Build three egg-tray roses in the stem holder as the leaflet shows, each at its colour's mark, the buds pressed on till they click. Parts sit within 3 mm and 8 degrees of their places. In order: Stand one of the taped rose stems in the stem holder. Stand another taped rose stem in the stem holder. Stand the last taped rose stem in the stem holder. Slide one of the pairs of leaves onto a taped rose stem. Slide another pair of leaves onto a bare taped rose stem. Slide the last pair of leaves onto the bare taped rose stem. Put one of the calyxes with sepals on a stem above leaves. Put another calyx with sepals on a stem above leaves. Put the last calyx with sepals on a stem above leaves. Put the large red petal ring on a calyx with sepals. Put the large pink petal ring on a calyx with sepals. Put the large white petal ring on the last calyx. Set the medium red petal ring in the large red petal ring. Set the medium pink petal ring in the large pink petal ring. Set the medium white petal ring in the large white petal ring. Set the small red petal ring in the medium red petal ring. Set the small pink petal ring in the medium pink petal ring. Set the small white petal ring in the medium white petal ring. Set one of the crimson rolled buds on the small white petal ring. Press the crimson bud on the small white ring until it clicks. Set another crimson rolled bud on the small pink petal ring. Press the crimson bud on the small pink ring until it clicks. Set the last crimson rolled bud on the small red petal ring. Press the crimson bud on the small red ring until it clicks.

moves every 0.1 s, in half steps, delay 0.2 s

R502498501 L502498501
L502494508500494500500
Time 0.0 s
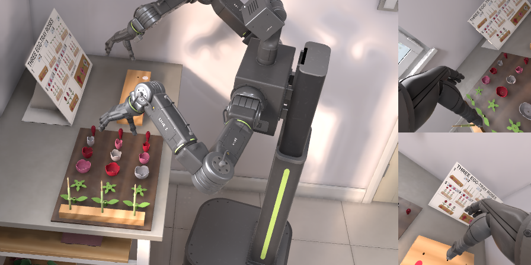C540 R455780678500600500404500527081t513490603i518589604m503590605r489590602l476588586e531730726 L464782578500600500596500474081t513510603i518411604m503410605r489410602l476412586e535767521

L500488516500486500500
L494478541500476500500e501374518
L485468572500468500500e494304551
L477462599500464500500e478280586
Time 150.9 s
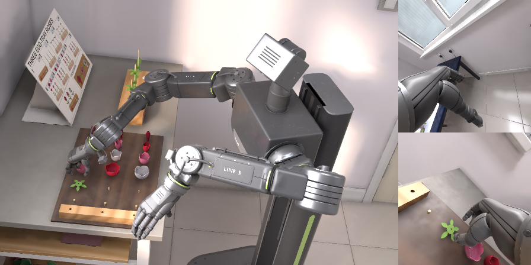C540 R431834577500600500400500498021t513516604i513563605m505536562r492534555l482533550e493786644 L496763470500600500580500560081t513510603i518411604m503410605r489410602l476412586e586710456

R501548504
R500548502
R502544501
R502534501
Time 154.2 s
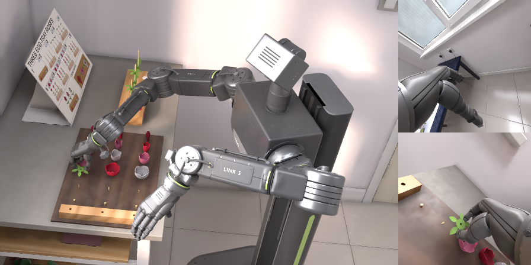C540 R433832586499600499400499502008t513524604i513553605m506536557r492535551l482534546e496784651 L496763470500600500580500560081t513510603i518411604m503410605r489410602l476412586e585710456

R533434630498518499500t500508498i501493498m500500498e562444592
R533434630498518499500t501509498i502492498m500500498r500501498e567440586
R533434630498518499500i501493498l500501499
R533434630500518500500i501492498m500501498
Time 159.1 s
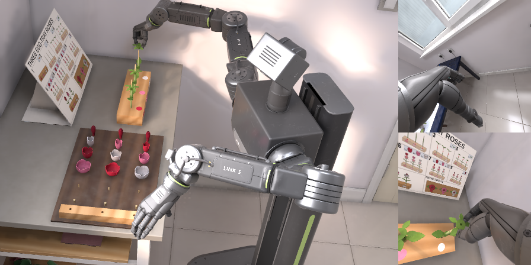C540 R469801731498599487421507560006t512526604i513551605m506537556r492535550l482534545e556750692 L496763471500600500580500560081t513510603i518411604m503410605r489410602l476412586e585710456

R504506499
hold
hold
hold
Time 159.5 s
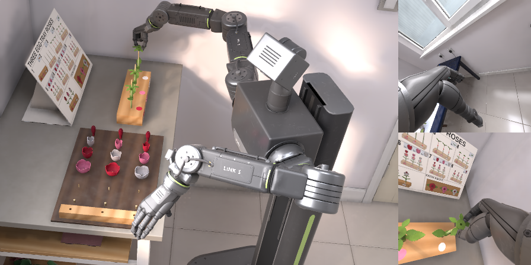C540 R469803731498599487421507560006t512526604i513551605m506537556r492535550l482534545e556750692 L496763471500600500580500560081t513510603i518411604m503410605r489410602l476412586e585710456

R501506498
R502516500
R502526500
R504532499
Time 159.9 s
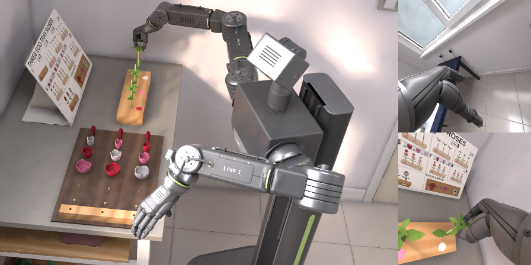C540 R469804731498599487421507560006t512526604i513551605m506537556r492535550l482534545e556750692 L496763470500600500580500560081t513510603i518411604m503410605r489410602l476412586e585710456

R504536499
R504538499
R502530500
R502522500
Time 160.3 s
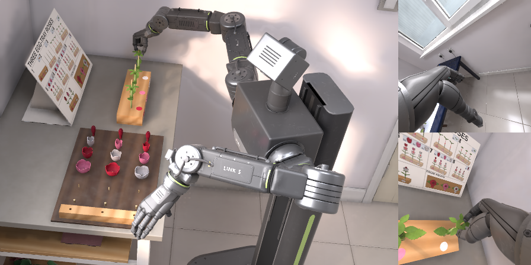C540 R469810731498599487421507560006t512526604i513551605m506537556r492535550l482534545e556751692 L496763471500600500580500560081t513510603i518411604m503410605r489410602l476412586e585710456

hold
hold
hold
hold
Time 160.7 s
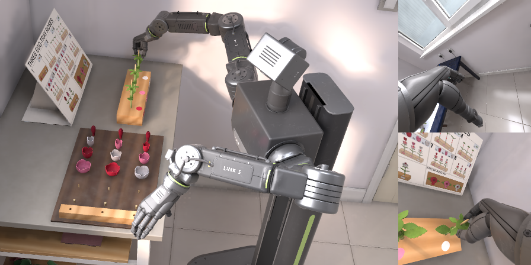C540 R469814731498599487421507560006t512526604i513551605m506537556r492535550l482534545e555752692 L496763471500600500580500560081t513510603i518411604m503410605r489410602l476412586e585710456

Rt500503499i500497499m500500502r500500501l501500501
Rt500498500i500503500m499501503r500500502l500500502
Rt500492500i500509500m499500504r500499504l500500503
Rt500491500i500511500m500501503r500499504l500500503
Rt500491500i499510500m500500502r500500503l501499503
Rt500493500i499504500m500500502
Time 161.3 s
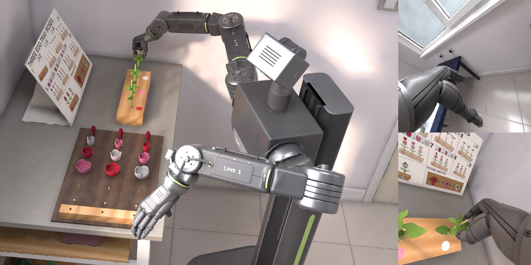C540 R469814731498599487421507560013t512521604i513556605m505537559r492534553l482534547e555752692 L496763470500600500580500560081t513510603i518411604m503410605r489410602l476412586e585710456

Rm500499502
Rt500495501m500500501
R503482497t500500501m500500501
R501456498t500502500e510498499
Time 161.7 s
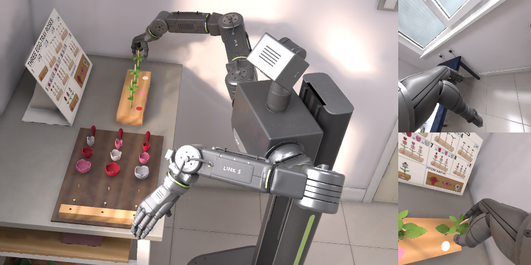C540 R469814731498599487421507560023t512514604i512563605m505537562r492534555l482533550e555752692 L496763470500600500580500560081t513510603i518411604m503410605r489410602l476412586e585710456

R501428498t500503500e513498501
R502410500
R504420499
R504448499
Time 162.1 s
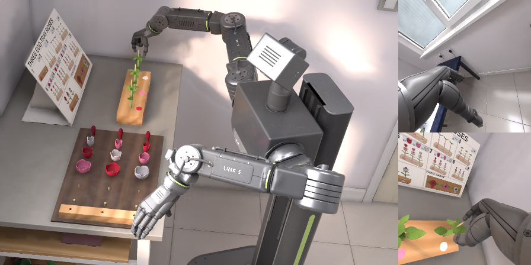C540 R469807731498599487421506560022t512515605i512563605m505537562r492534555l482533550e556751692 L496763471500600500580500560081t513510603i518411604m503410605r489410602l476412586e585710456

hold
hold
hold
hold
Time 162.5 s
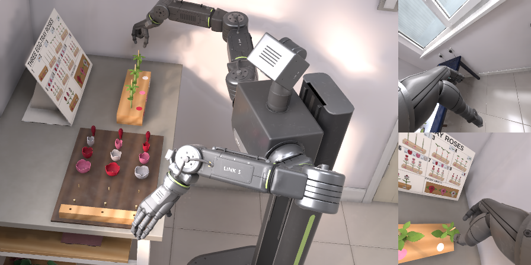C540 R469799731498599487421507560021t513516605i512563605m505537562r492534555l482533550e557750692 L496763470500600500580500560081t513510603i518411604m503410605r489410602l476412586e585710456

hold
Rt500497500i501504501m500500503
Rt500490501i501512502m499502517
Rt500481500i503519500m498519535
Rt500478499i504519499m498546538
Rt500483498i506514498m500545524
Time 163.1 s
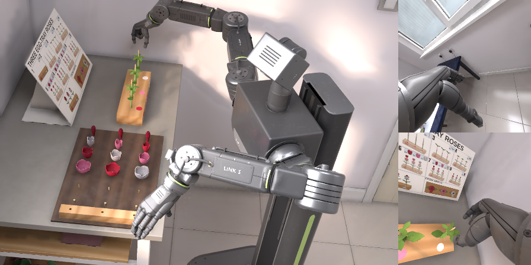C540 R469799731498599487421507560032t512510605i513571607m505537574r492534555l482533550e557750692 L496763470500600500580500560081t513510603i518411604m503410605r489410602l476412586e585710456

Rm502534507
Ri503503499m502515500
hold
R502498493t500502501i500497501m500497500
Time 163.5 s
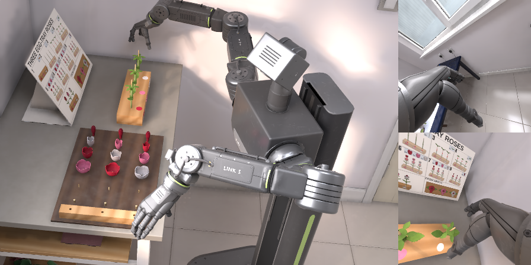C540 R469799731498599487421507560081t512490603i519588605m505585606r492534555l482533550e557750692 L496763470500600500580500560081t513510603i518411604m503410605r489410602l476412586e585710456

R500498469502494500500t500508501i500493500m500490499
R497496441502488501500t500509501i500489500m500489500
R494496404502480501500t500511501m500495500
R494496378502474501500m500496500
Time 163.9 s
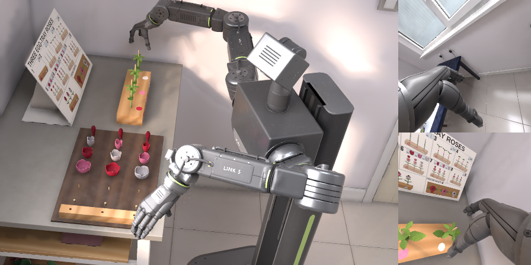C540 R469799728499599488420506559076t512493604i519581606m505582605r492534555l482533550e557750692 L496763471500600500580500560081t513510603i518411604m503410605r489410602l476412586e585710456

R492498362502470501500t500498500i501500500
R493498357502468501500t500501500i500497500m500494499r500500498l500500499
R492498355502468501500t500499499i501500500m500499500r500500501l500500501
R492498354500468502500t500500499i500501500r500500501l500500501
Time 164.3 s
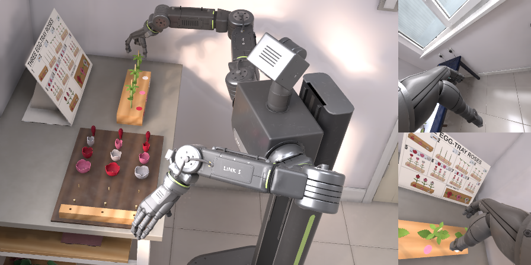C540 R467798709499599490412504548064t512500606i520576605m505576605r492534555l482533550e562748692 L496763470500600500580500560081t513510603i518411604m503410605r489410602l476412586e585710456

R494498353500468502500t500499499i500501500l500500501
R494500353500468502500t500502499e480510501
R492502355502468501500t500502500i500498500m500499500
R492506355502468501500t500507501i500496500m500496500r500500498l500500498
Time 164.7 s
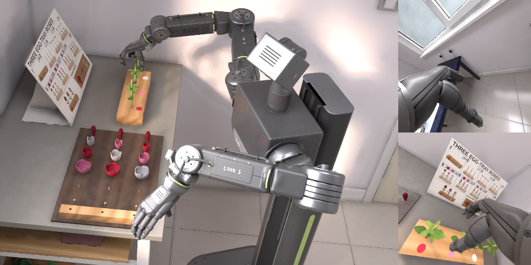C540 R465798686500600492405503531062t512500605i520576605m505575605r492534556l482533550e562746692 L496763470500600500580500560081t513510603i518411604m503410605r489410602l476412586e585710456

R491514358502468501500t500501500i499500500m500499500r499500500l500500499
R493524357502468501500i500502500m500502500l500500501
R492536362502468501500r500500501l500500501
R492544364502468501500
